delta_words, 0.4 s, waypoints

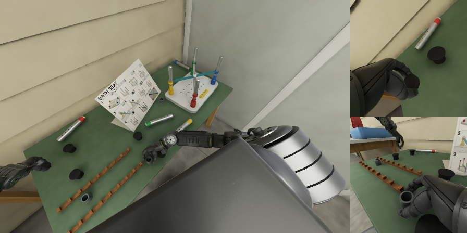R -147 687 173, -25 75 -62, -93 0 38, 47, tips 13 9 105, 20 69 106, 6 69 106, -9 34 55, -18 33 50. L -665 636 130, 1 100 0, 74 0 -67, 32, tips 13 -17 104, 20 -62 105, 5 -62 105, -9 -35 47, -18 -35 43. Base. Camera 713, 0 82 57, 100 0 0

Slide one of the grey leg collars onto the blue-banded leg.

R away 1 tipleft 1 close 16t500508500i500492500m500490500r500500499l500500500 L up 1 tipleft 1 close 15t502472490i498516496m500515495r500500500l500500500 B500499500
